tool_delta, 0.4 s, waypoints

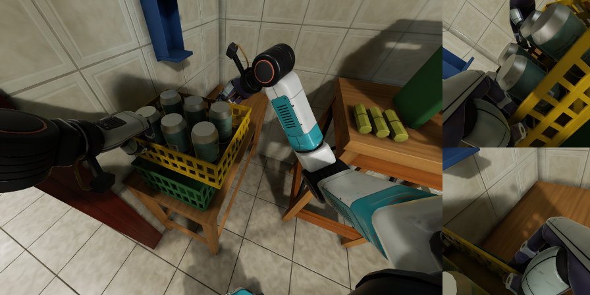R -16 277 450, -69 72 -7, 13 22 97, 0, tips 15 39 122, 20 53 121, 5 54 123, -13 51 120, -28 52 106. L -185 280 262, -4 94 34, -44 29 -85, 0, tips 15 -43 121, 19 -58 122, 2 -57 123, -12 -58 119, -28 -55 107. Camera 509, 0 74 67, 100 0 0

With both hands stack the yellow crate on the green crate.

R495502505502501500500t504542471i499478489m500488494r501496498l500501500 L501502508501500499500t506463473i501520493m503516491r501506498l501500500
